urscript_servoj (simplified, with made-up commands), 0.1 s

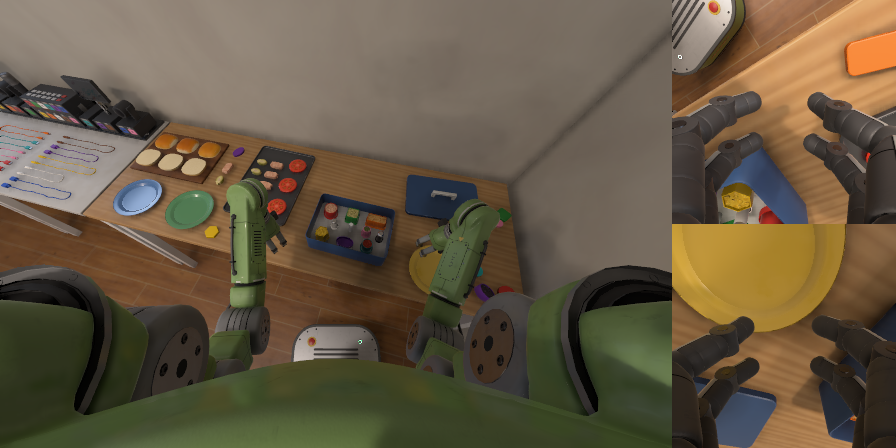R joints 25 -19 38 95 134 137 3, 410 -327 109, 13 3 -99, -21 98 1, 43, tips 19 -30 147, 18 29 147, -18 29 146, -18 -29 147. L joints 3 -16 40 91 114 155 -26, 429 217 123, 0 0 -100, 72 69 0, 34, tips 19 25 147, 18 -25 146, -18 -25 147, -18 25 146. Torso joints 751. Base. Head 0 60. Camera 99 0 820, 49 0 -87, 0 -100 0
right: servoj([0.4371, -0.3401, 0.6640, 1.6567, 2.3311, 2.3891, 0.0569])
right: rq_move(169)
right: set_thumb([0.019, -0.030, 0.147])
right: set_index([0.018, 0.029, 0.147])
right: set_middle([-0.018, 0.029, 0.146])
right: set_ring([-0.018, -0.029, 0.147])
left: servoj([0.0567, -0.2744, 0.7018, 1.5852, 1.9925, 2.7003, -0.4457])
left: rq_move(186)
left: set_thumb([0.019, 0.025, 0.147])
left: set_index([0.018, -0.025, 0.146])
left: set_middle([-0.018, -0.025, 0.147])
left: set_ring([-0.018, 0.025, 0.146])
set_torso([0.751])
set_base([0.000, 0.000, 0.0000])
set_head([0.0013, 1.0519])

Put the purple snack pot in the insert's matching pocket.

right: servoj([0.5181, -0.3399, 0.6557, 1.6593, 2.2963, 2.3975, 0.1364])
right: rq_move(164)
right: set_index([0.018, 0.030, 0.147])
right: set_middle([-0.018, 0.031, 0.146])
right: set_ring([-0.018, -0.030, 0.147])
left: set_thumb([0.019, 0.024, 0.147])
set_base([0.000, 0.000, 0.0002])
